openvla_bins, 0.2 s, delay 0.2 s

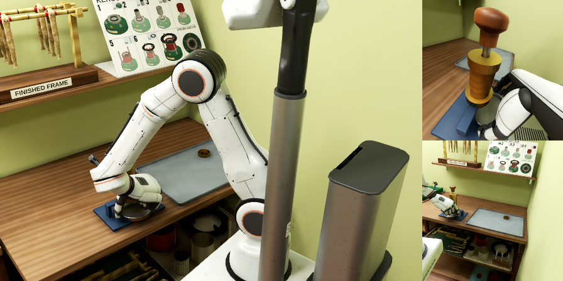R -246 217 1453, -24 68 69, 77 -30 57, 70, tips 22 4 176, 21 126 178, 9 64 89, -15 61 79, -31 60 72. Base. Camera 923, 2 -88 -47

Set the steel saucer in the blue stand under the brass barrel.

127 128 129 128 128 128 128 127 120 127 128 136 128 128 128 128 128 128 128 128 128 128 128 128 128
